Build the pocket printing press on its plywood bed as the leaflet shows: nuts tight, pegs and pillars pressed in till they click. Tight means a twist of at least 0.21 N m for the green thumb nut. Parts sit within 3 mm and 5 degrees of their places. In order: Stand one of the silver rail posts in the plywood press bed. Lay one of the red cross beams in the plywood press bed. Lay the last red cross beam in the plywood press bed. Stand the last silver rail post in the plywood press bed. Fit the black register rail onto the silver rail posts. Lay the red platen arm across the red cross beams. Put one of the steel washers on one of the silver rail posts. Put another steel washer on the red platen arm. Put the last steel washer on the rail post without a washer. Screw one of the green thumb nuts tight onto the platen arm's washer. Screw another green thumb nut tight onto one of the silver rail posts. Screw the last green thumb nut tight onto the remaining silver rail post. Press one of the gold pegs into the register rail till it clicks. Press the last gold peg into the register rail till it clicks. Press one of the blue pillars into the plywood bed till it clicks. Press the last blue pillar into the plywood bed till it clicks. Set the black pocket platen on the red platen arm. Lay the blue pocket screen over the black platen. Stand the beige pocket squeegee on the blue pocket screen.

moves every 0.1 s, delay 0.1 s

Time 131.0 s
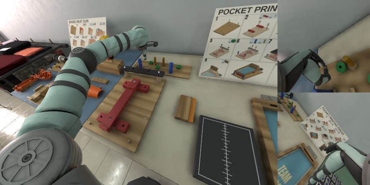C546 R614541271500600500527500596081t513490603i518589604m503590605e615522178 L497589409500600500499500400004t514474590i515450592m506463557e443540332 E536535

L511476458
L512477456i500502499
L513480455t500499500i500502499e495483496
L513484454t500497501i500504501m500500505
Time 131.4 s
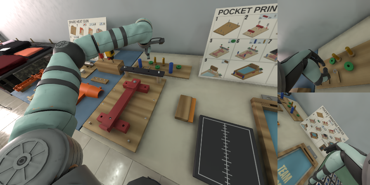C546 R614541271500600500527500596081t513490603i518589604m503590605e615522178 L502578390501600501499501400001t515471589i515452591m506463557e435533330 E536535

L513489452t500496501
L513494451t500496501i500504501
L513498452t500496500
L512499460t500496500i500502499
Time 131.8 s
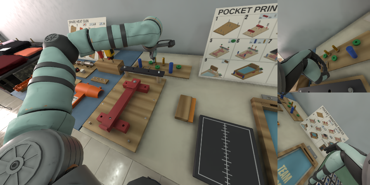C546 R614541271500600500527500596081t513490603i518589604m503590605e615522178 L508574369501600501499501400000t515467591i516456592m506464562e433527328 E536535

L506499479t500500499
Lt500498499i501504498
Lm500500498
L499499499500500500500
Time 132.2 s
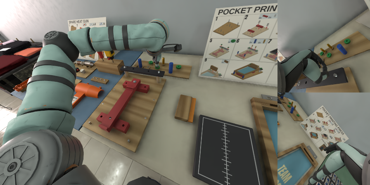C546 R614541271500600500527500596081t513490603i518589604m503590605e615522178 L510574362500600501499501400000t515466590i516457592m506463562e435525328 E536535

L498498502500503500500t500499499i500501499
L497498506500507500500t500503500i499495500m499500500
L496499511500512500500t500507500i498490500m500500502
L494499516500516500500t500508500i498490500m500500502
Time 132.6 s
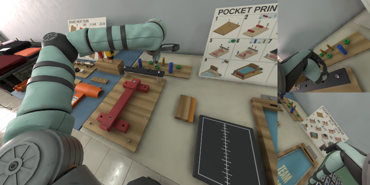C546 R614541271500600500527500596081t513490603i518589604m503590605e615522178 L510574363500600500494500400000t514467590i516456592m505463560e434526328 E536535

L493498518500518500500i499493500
L493498518500518499500
L494498517500518499500
L494498517500518500500
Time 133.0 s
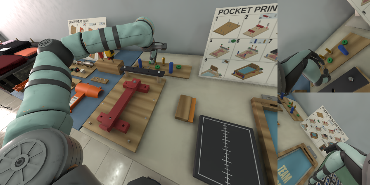C546 R614541271500600500527500596081t513490603i518589604m503590605e615522178 L508574372500600500466500406007t514475590i515446592m505463562e428529327 E536535

L494499517500518500500
L494501518501518499500
L494502518501518499500
L493504517500519500500
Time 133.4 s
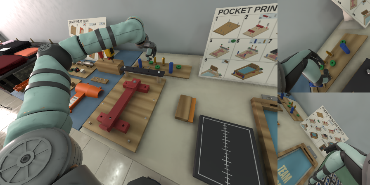C546 R614541271500600500527500596081t513490603i518589604m503590605e615522178 L506575379500600500444500417007t514475590i515446592m505463562e425532327 E536535

L493505517500519500500
L494506517500518500500
L495506517501518500500
L494506517501518500500
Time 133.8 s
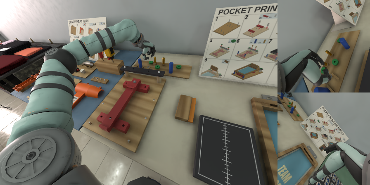C546 R614541271500600500527500596081t513490603i518589604m503590605e615522178 L503577387500600499423500436007t514475590i515446592m505463562e426537328 E536535

L494511516500517500500
L495518514500516500500
L497523510501511500500
L498525504501505500500
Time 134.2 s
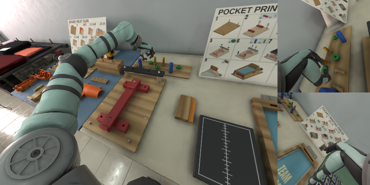C546 R614541271500600500527500596081t513490603i518589604m503590605e615522178 L501585395500600499408500460007t514475590i515446592m505463562e432543331 E536535

L499519500
L499509498
L500502498
hold
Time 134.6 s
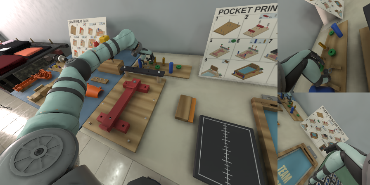C546 R614541271500600500527500596081t513490603i518589604m503590605e615522178 L501592395500600499408500462007t514475590i515446592m505463562e433548331 E536535

L500499499
hold
hold
L499499498
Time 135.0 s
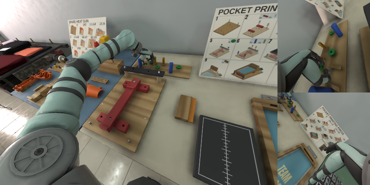C546 R614541271500600500527500596081t513490603i518589604m503590605e615522178 L501592396500600500408500462007t514475590i515446592m505463562e433548331 E536535

L499504499
L500510500
L500513499e505505501
L500512499
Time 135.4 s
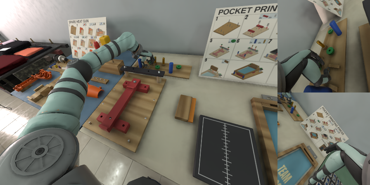C546 R614541271500600500527500596081t513490603i518589604m503590605e615522178 L501596396500600499408500462007t514475590i515446592m505463562e434549331 E536535

L500508499
L499504499
L499502499
hold
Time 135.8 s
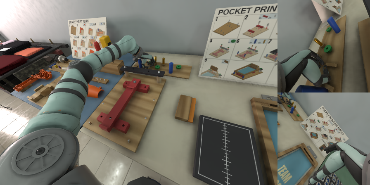C546 R614541271500600500527500596081t513490603i518589604m503590605e615522178 L501599396501600500408500462007t514475590i515446591m505463562e434551331 E536535

Lm500500501
Li500500501
hold
Lt501500501i500500502
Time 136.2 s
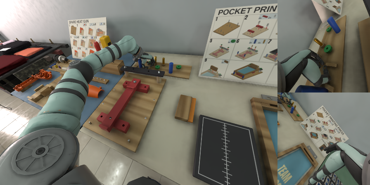C546 R614542271500600500527500596081t513490603i518589604m503590605e615522179 L501599396501600500408500462007t514475590i515446591m505464563e434551332 E536535

Lt500498501i500502501
Lt500496501i500504501
Lt500496500
Li500504501
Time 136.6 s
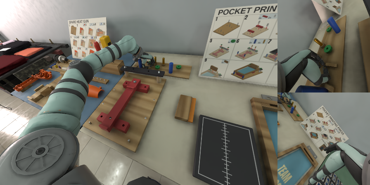C546 R614542271500600500527500596081t513490603i518589604m503590605e615522179 L501599396501600500408500462005t514474590i515448591m506464563e434551332 E536535

Lt500502500i500501500
Lt500499499i500502499m500500498
Lm500500497
L498498498t501497499i501503499
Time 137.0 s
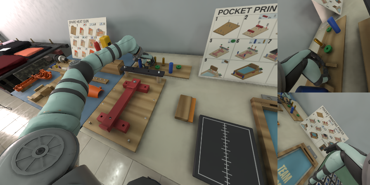C546 R614542271500600500527500596081t513490603i518589604m503590605e615522179 L501599396501600500408500462004t514473590i515450591m506464562e434551332 E536535

L498494498m500500497
L499490499
L500488499
L500488498i500503499m500500497
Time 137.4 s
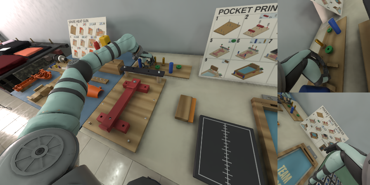C546 R614541271500600500527500596081t513490603i518589604m503590605e615522178 L501596396500600500408500462004t515473590i516450591m506463558e434550331 E536535

L499490498
L499493499
hold
L500497499
